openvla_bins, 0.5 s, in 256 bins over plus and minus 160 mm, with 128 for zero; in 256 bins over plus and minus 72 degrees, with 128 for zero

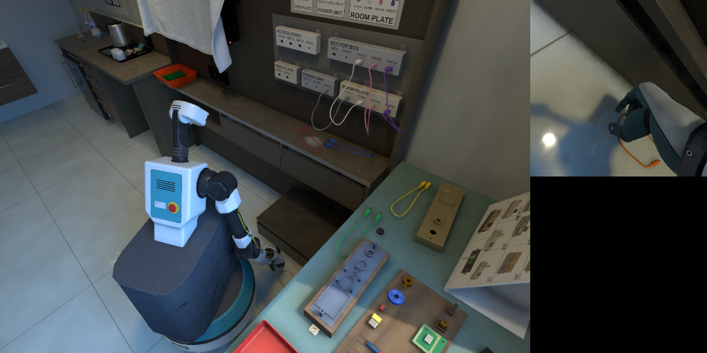R 66 551 1754, 6 81 58, 70 -44 55, 13, tips 15 27 125, 15 66 126, 7 44 74, -10 40 66, -22 39 60. Base. Camera 1643, -7 -73 -68

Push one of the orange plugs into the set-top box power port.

128 128 128 128 128 128 33 128 128 128 128 128 128 128 128 128 128 128 128 128 128 128 120 118 128
